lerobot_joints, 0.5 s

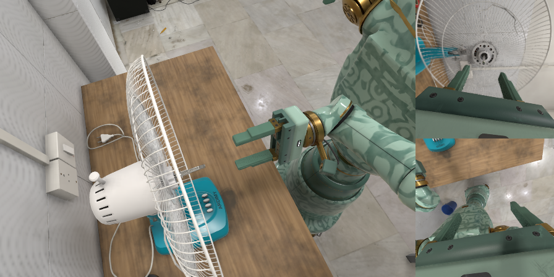R joints 154 44 -94 105 -96 147 -169, 284 -202 505, 0 0 -100, 0 -100 0, 110. L joints 124 11 -119 124 62 -122 -119, 522 28 364, 100 -1 0, -1 -26 97, 66. Torso joints 377. Camera 615 191 782, -9 -45 -89, -94 33 -7
{"right_j1.pos": 153.7, "right_j2.pos": 44.4, "right_j3.pos": -93.8, "right_j4.pos": 105.4, "right_j5.pos": -96.5, "right_j6.pos": 146.9, "right_j7.pos": -168.6, "right_grip.pos": 100, "left_j1.pos": 124.3, "left_j2.pos": 11.0, "left_j3.pos": -118.9, "left_j4.pos": 123.6, "left_j5.pos": 62.3, "left_j6.pos": -122.4, "left_j7.pos": -118.9, "left_grip.pos": 60, "t1.pos": 376.7}

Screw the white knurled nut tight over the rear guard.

{"done": true}
